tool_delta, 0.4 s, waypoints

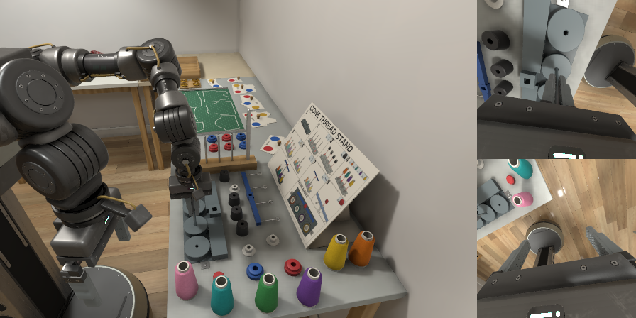R -210 407 280, 0 100 0, -4 0 -100, 110. L -127 593 585, 0 100 0, -98 0 -18, 7. Base. Camera 675, 0 57 82, 100 -1 0

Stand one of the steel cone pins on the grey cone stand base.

R503500501500500500500 L499500506499500500493 B500500500
